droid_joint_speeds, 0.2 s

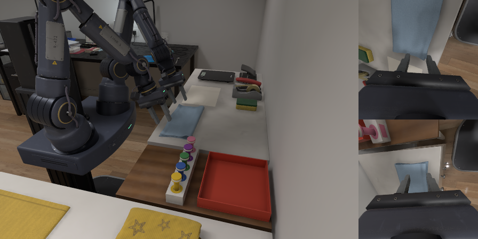R joints -82 38 -41 123 -17 25 152, 352 14 64, 40 -1 -92, -92 2 -40, 44. L joints 55 11 59 138 -69 31 -29, 361 232 51, 37 0 -93, -93 -7 -37, 44. Torso joints 431. Base. Camera 623 -733 529, -23 83 -51, 97 26 -1

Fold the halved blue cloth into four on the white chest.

[-0.07, -0.55, -0.08, -0.02, -0.08, 0.48, -0.51, 0.60, 0.00, -0.28, 0.15, -0.07, 0.69, 0.23, 0.20, 0.60, 0.001, 0.000, 0.000, 0.00]
